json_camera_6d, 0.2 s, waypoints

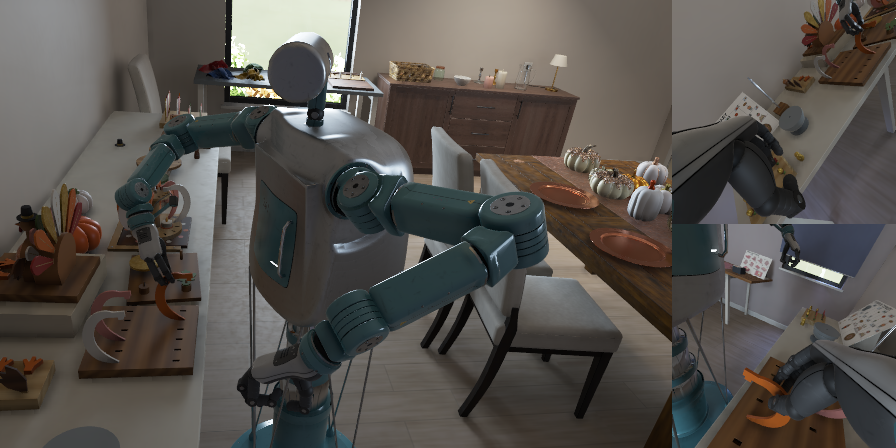R -420 131 1351, 28 83 48, 16 45 -88, 13, tips 15 33 125, 24 61 125, 6 61 125. L -94 285 828, -11 89 44, 99 13 -4, 20, tips 17 -22 106, 17 -71 108, 6 -44 74. Base. Camera 907, 11 -89 -43
{"right": {"position": [-0.420, 0.131, 1.351], "rotation": [0.945, -0.328, 0.008, 0.163, 0.449, -0.879], "gripper": 0.013, "thumb": [0.015, 0.033, 0.125], "index": [0.024, 0.061, 0.125], "middle": [0.006, 0.061, 0.125]}, "left": {"position": [-0.094, 0.285, 0.828], "rotation": [0.092, -0.431, 0.898, 0.990, 0.135, -0.037], "gripper": 0.020, "thumb": [0.017, -0.022, 0.106], "index": [0.017, -0.071, 0.108], "middle": [0.006, -0.044, 0.074]}, "base": [0.000, 0.000, 0.000]}

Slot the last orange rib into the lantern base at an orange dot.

{"right": {"position": [-0.420, 0.131, 1.351], "rotation": [0.945, -0.327, 0.008, 0.163, 0.448, -0.879], "gripper": 0.003, "thumb": [0.015, 0.039, 0.125], "index": [0.024, 0.056, 0.125], "middle": [0.006, 0.056, 0.125]}, "left": {"position": [-0.094, 0.285, 0.828], "rotation": [0.092, -0.431, 0.898, 0.990, 0.134, -0.037], "gripper": 0.020, "thumb": [0.017, -0.022, 0.106], "index": [0.017, -0.071, 0.108], "middle": [0.006, -0.043, 0.074]}, "base": [0.000, 0.000, 0.000]}
